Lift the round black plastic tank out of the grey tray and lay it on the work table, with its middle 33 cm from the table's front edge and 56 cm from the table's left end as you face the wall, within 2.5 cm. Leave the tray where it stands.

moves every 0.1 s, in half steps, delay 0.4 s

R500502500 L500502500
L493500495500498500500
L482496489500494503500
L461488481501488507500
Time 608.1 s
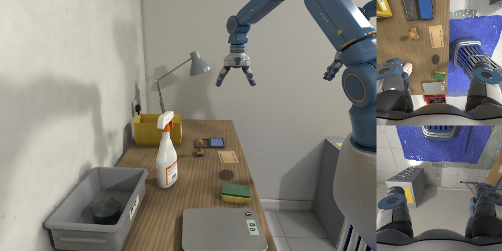C519 R660537513500600500400500505115t500428616i515570617m485570617e704458456 L548543516500600500600500495114t500572616i515429617m485429617e585462454

L441480470501484510500
L423476459502478511500
L410476454501474513500
L406478450502472514500
L405482448504472513500
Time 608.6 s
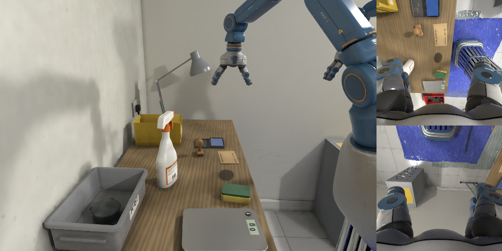C519 R660537514500600500400500505115t500428616i515570617m485570617e704458456 L539540512495600500600505503114t500572616i515429617m485429617e583461452

L406482447505474514500
L407486444505474514500
L407490444506474513500
L407494441506472513500
L408500440506472513500
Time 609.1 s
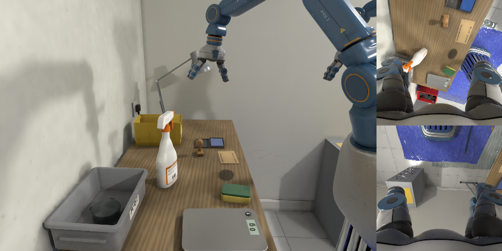C519 R659537514500600500400500505115t500428616i515570617m485570617e704458456 L513534499483599501594516529114t500572616i515429617m485429617e578462448

L410504439506474513500
L413510436508474512500
L414516435509474513500
L416524433509474513500
L419530431511476512500
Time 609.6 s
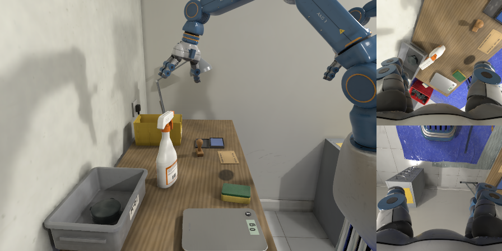C519 R660537514500600500400500505115t500428616i515570617m485570617e704458456 L487532483471596501581524553114t500572616i515429617m485429617e570467447

L423538429512476511500
L429544430511474509500
L434552430511474509500
L440558430512476511500
L446564428512476511500
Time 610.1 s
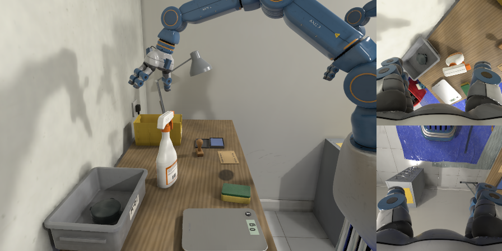C519 R660537514500600500400500505115t500428616i515570617m485570617e704458456 L464539464461592501563525574114t500572616i515429617m485429617e559476445

L451572428512476511500
L458578433514476509500
L464582436514476509500
L469586436514476506500
L475588436514476506500
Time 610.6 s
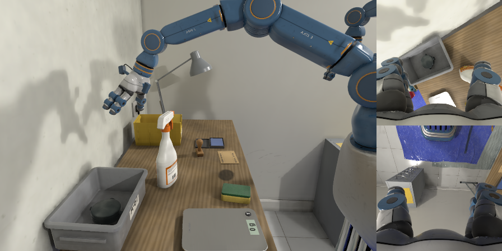C519 R660537514500600500400500505115t500428616i515570617m485570617e704458456 L447555445453588501541520589114t500572616i515429617m485429617e547489439

L480590440514478506500
L484592444514478506500
L489586448512480505500
L494574457511482503500
L496556469510486502500
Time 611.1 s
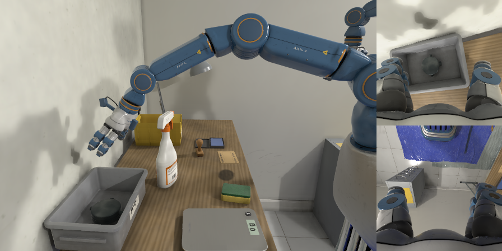C519 R659537514500600500400500505115t500428616i515570617m485570617e704458456 L439579427448585501518510598114t500572616i515429617m485429617e539504431

L500536482507492502500
L499518490
L500508497
L500504500500500500500
L500502500
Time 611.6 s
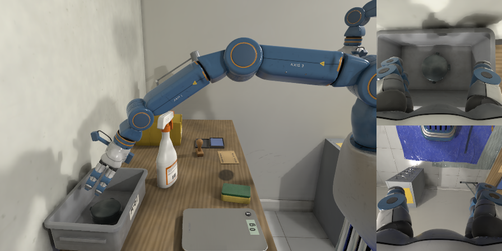C519 R659537514500600500400500505115t500428616i515570617m485570617e704458456 L437596417446584501503500600114t500572616i515429617m485429617e535516424

Li500501500m500501500
L501508499t500497500i500502500m500502500
L503518494500500497500t500495503i500504502m500504502
L503538489t500499500i500502500m500502500
L505558485499500496500t500497501i500503501m500503501
L505572488t500491503i500508502m500508502
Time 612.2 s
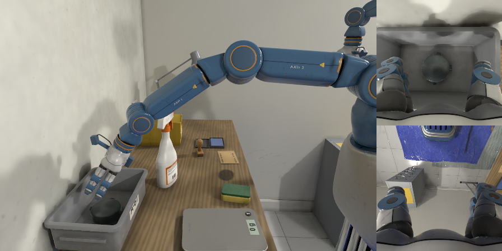C519 R659537514500600500400500505115t500428616i515570617m485570617e704458456 L436597416445584501503500600114t500572616i515430617m485430617e534517423

L502576493500500497500t500499500i500500499m500500499
L501568499t500495502i500504501m500504501
L500552500t500505498i500496499m500496499
L500536500t500504498i500497499m500497499
L500522500
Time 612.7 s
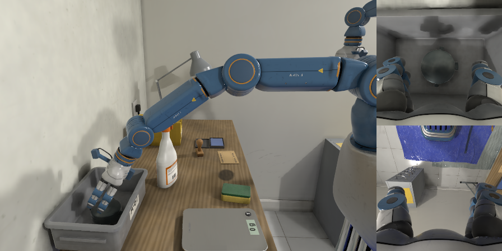C519 R659537514500600500400500505115t500428616i515570617m485570617e704458456 L438611414448586501502500600107t500565618i515435619m485435619e534531420

L499512499
hold
hold
hold
hold
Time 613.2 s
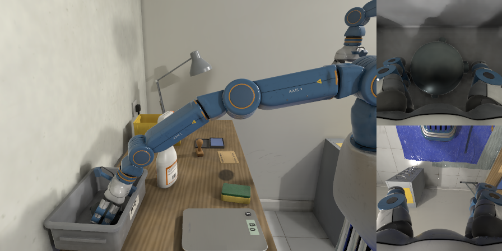C519 R659537514500600500400500505115t500428616i515570617m485570617e704458456 L438621414449586501503500600112t500568617i515433618m485433618e535541418

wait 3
Lt500497500i500502500m500502500
Lt500492500i500508500m500508500
Lt500489500i500511500m500511500
Lt500489499i500510499m500511499
L500504500t500490499i500510499m500511499
Lt500495500i500502500m499511500
Lt500499501m499501501
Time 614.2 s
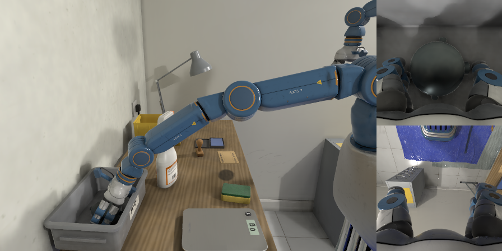C519 R659537514500600500400500505115t500428616i515570617m485570617e704458456 L438621413448586501503500600105t500565617i515437618m485437618e535541418

Lt500495501i500504501m499503501
Lt500490501i500508501m499506501
Lm499507501
L499502499t500489501i500509501m499509501
L500490500t500489501i500510501m499510501
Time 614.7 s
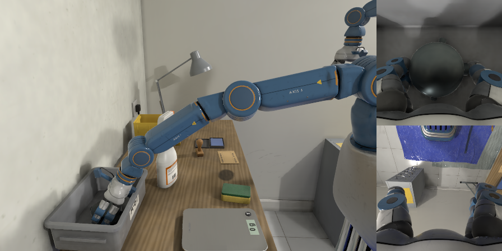C519 R660537514500600500400500505115t500428616i515570617m485570617e704458456 L438621414448586501503501600093t500559616i515443617m485443617e535541418

L500472500
L500442503
R501502499 L505420506
L512404511
L525402513
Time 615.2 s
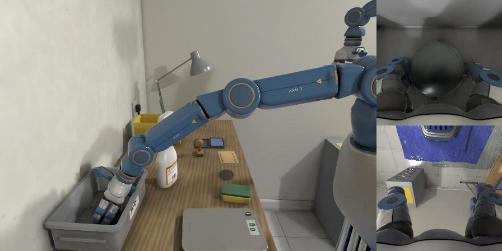C519 R659537514500600500400500505115t500428616i515570617m485570617e704458456 L438619413448586501503500600091t500557616i515444618m485443617e534537419

L549412512500498500500
L576428512
L593444510501498499500
L602458508500496497500
L604468508500496497500
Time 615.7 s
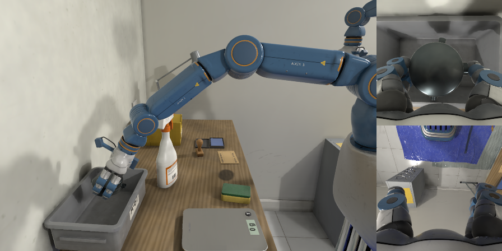C519 R659537513500600500400500505115t500428616i515570617m485570617e704458456 L444594416448585501502500600091t500557616i515444618m485443617e537506424

L606472513500496497500
L605476521499496499500
L602480535500496500500
L594484547500496500500
L587490561500496497500
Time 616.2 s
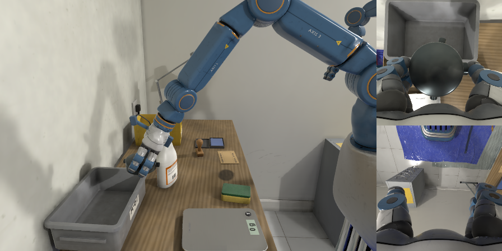C519 R659537513500600500400500505115t500428616i515570617m485570617e704458456 L472581419448586500499500600091t500557616i515444618m485443617e550477422

L578494575500496497500i499509501m501509501
L568498584500494500500
L559502589
L550504595500496500500
L542508600500496500500
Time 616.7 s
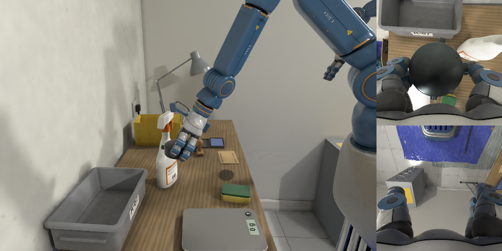C519 R660537513500600500400500505115t500428616i515570617m485570617e704458456 L497576434449586498496500600091t500557616i515444618m485443617e563463426

L534510604500496500500e505512541
L524514607e498520545
L510516607500496500500e493530552
L493520606500496500500
L478526604501496499500
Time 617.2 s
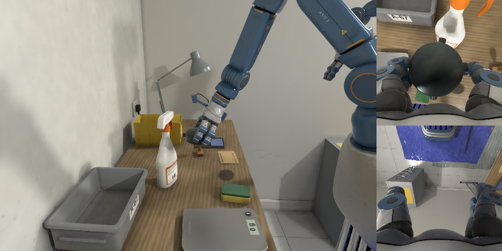C519 R660537513500600500400500505115t500428616i515570617m485570617e704458456 L511577461448586496492500600091t500557616i515444618m485443617e568464438

L461532597
L447536588500498500500
L438540577501496501500
L433548569501496501500
L428562549
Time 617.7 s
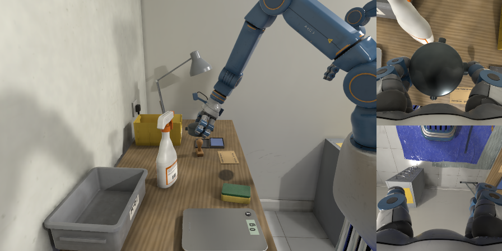C519 R660537514500600500400500505115t500428616i515570617m485570617e705458456 L508583490449586494488500599091t500557616i515444618m485443617e564477454

L428574527501498501500
L433584501
L444590483
L459586481
L475578487
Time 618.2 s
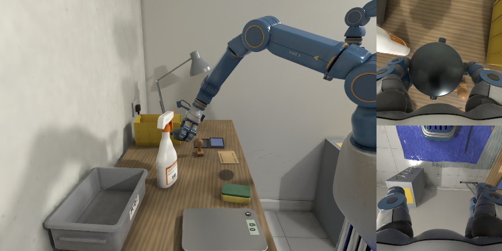C519 R660537514500600500400500505115t500428616i515570617m485570617e705458456 L490598507450586492485501599091t500557616i515444618m485443617e555504463

L488560492
L493540495
L496524498
L499516499
hold
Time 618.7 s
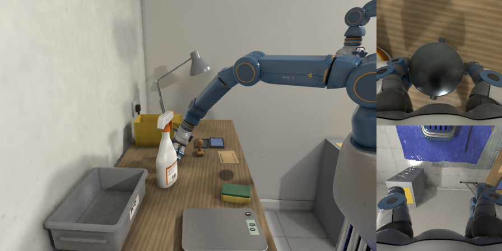C519 R659537514500600500400500505115t500428616i515570617m485570617e704458456 L481619504450586492485500599091t500557616i515444618m485443617e551527463

hold
Lt500490501
Lt500495500i500504500m500504500
Lt500501500i500500501m500500501
Li500499500m500499500
Lt500502500i500498500m500498500
Lt500502500i500498500m500498500
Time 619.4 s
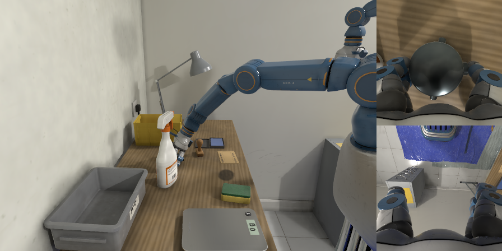C519 R660537513500600500400500505115t500428616i515570617m485570617e704458456 L481622504449586492485500599093t500558616i516443618m486443617e551531463

Lt500503500i500496500m500496500
L499504499t500509500i499492500m499490500
Lt500508500m498489499
Lm497490499
Lt500502500m498496499
L500494500m499501500
L500482500m500504501
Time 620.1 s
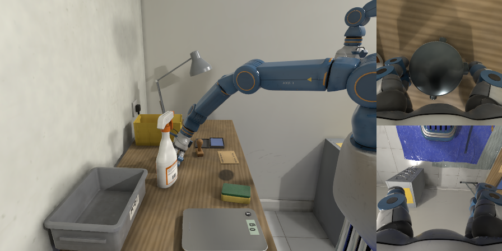C519 R660537513500600500400500505115t500428616i515570617m485570617e704458456 L481623504449586492485500599105t500564616i515437618m487436618e551531463

L501464501
L504442502
L511422501
L518410502
L522412504
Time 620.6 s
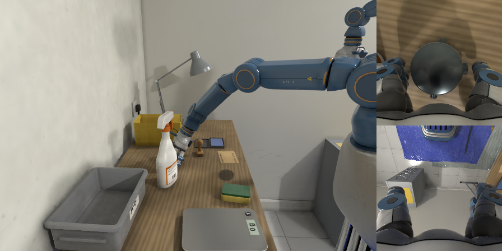C519 R659537513500600500400500505115t500428616i515570617m485570617e704458456 L481620504449586493485500599112t500568616i515434618m484432617e551526463

L525422504e519424497
L522444504
L515466502
L507484499
L503496500
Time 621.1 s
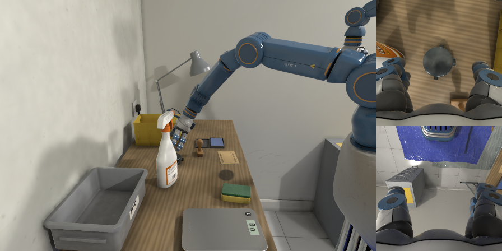C519 R660537513500600500400500505115t500428616i515570617m485570617e704458456 L485597505449586493485499599112t500568616i515434618m484433618e553504461

hold
hold
hold
hold
hold
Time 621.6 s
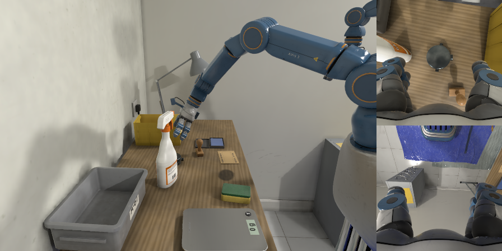C519 R659537513500600500400500505115t500428616i515570617m485570617e704458456 L488590505449586493485500599112t500568616i515434618m484433618e555499461

hold
hold
hold
hold
hold
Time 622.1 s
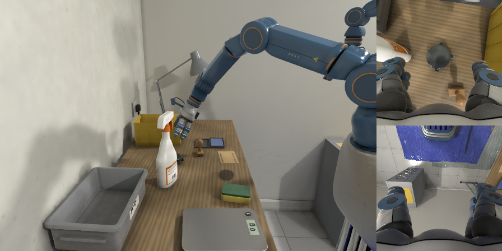C519 R660537513500600500400500505115t500428616i515570617m485570617e704458456 L488590505449586493485500599112t500568616i515434618m484433618e555499461

hold
hold
hold
hold
hold
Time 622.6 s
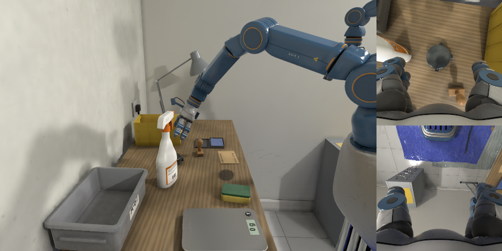C519 R660537513500600500400500505115t500428616i515570617m485570617e704458456 L488590505449586493485500599112t500568616i515434618m484433618e555499461

done
